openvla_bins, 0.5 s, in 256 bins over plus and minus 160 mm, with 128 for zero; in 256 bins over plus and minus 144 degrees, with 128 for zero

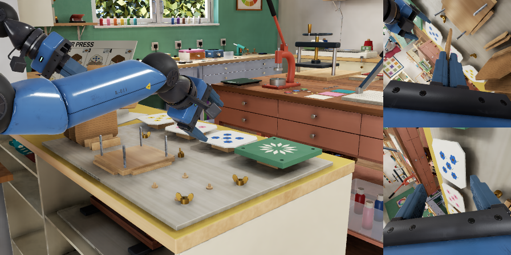R 39 -19 906, 45 37 81, -41 89 -18, 80. L -237 -105 896, 78 57 27, -57 46 69, 7. Base. Camera 1163, -2 -97 -25

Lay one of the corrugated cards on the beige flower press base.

128 128 128 128 128 128 217 145 144 112 113 128 119 0 128 128 128
